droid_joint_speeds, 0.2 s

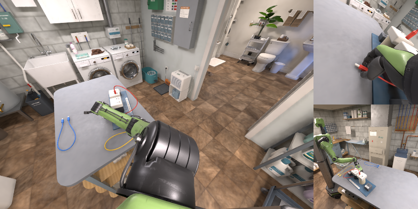R joints 28 32 64 -70 60, 575 -518 15, 9 3 -100, 37 -93 0, 21, tips 15 29 124, 24 64 126, 6 65 125, -10 41 66. Torso joints 782. Base. Head -77 44. Camera 67 -80 661, 16 -70 -69, -98 -22 0

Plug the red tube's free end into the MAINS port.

[0.00, 0.00, -0.01, 0.00, 0.00, 0.88, 0.000, 0.005, 0.000, 0.000, -0.011, 0.001, 0.000, 0.000, 0.000, 0.000, 0.000, 0.000, 0.000, 0.000, 0.000, 0.00, 0.00, 0.00]
